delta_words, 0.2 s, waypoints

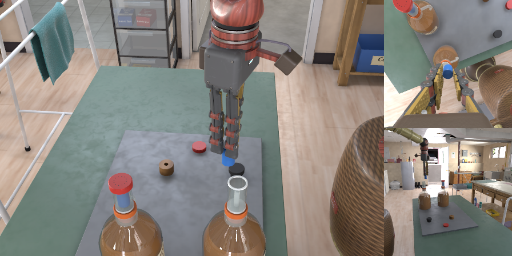R 51 428 519, -1 100 1, 46 0 89, 21. Camera 799, -1 61 79, 100 2 0

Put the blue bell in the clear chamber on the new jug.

R right 15 near 16 tipaway 0 close 2
